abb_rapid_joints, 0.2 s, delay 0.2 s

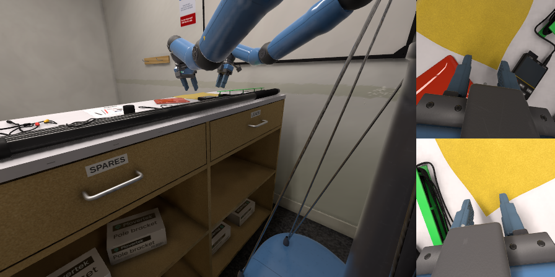R joints 21 60 46 23 -106 -86, 712 -368 956, 12 35 -93, 95 -32 0, 44. L joints -21 56 51 24 -86 -47, 711 -127 962, 17 -50 -85, -95 -33 0, 44. Torso joints 598. Camera -40 567 1041, 64 -69 -34, -74 -67 -2
T_ROB_R: MoveAbsJ [20.9,59.9,46.0,22.8,-105.7,-86.1], vmax, fine, tool0;
T_ROB_R: g_MoveTo 44.0;
T_ROB_L: MoveAbsJ [-21.2,56.1,51.5,24.1,-85.8,-46.8], vmax, fine, tool0;
T_ROB_L: g_MoveTo 44.1;
Set_torso [598.4];

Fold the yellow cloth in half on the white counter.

T_ROB_R: MoveAbsJ [20.5,61.7,39.9,22.3,-101.7,-87.8], vmax, fine, tool0;
T_ROB_L: MoveAbsJ [-22.4,57.7,45.8,23.7,-81.6,-46.9], vmax, fine, tool0;
